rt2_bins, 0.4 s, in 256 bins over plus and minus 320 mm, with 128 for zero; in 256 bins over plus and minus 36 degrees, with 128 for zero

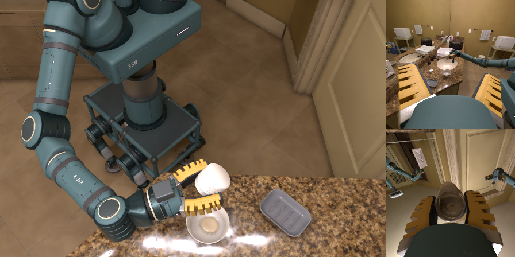R 656 -302 262, 46 87 17, -88 47 0, 49. L 541 193 470, 18 -98 -7, -98 -18 -11, 87. Camera 834 -550 890, -39 42 -82, 72 70 2

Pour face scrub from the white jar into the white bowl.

0 128 129 158 128 128 128 139 128 128 128 128 128 128 1
